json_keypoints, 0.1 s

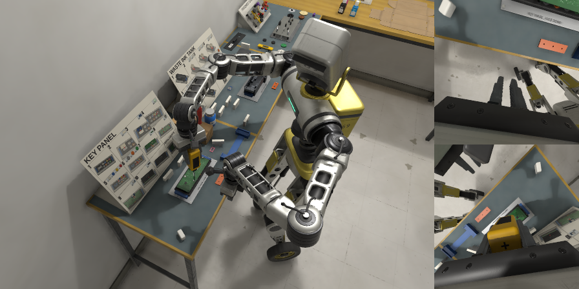R 483 67 1055, -8 19 -98, 91 41 1, 42. L 359 200 973, 0 0 -100, -59 -81 0, 15. Base. Camera 519 721 1960, -12 -61 -78, -99 16 2
{"right": {"points": [492.3, 44.5, 1172.3, 454.5, 54.7, 1054.7, 511.0, 80.0, 1055.0]}, "left": {"points": [359.1, 199.4, 1092.6, 348.4, 185.3, 972.6, 368.9, 213.7, 972.6]}, "base": [0.0, 0.0, 0.000]}

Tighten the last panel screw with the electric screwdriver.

{"right": {"points": [493.5, 44.6, 1160.4, 459.7, 55.9, 1042.9, 507.0, 77.0, 1042.8]}, "left": {"points": [360.3, 199.6, 1092.0, 349.4, 185.5, 972.0, 369.9, 213.9, 971.9]}, "base": [0.1, -0.1, 0.000]}
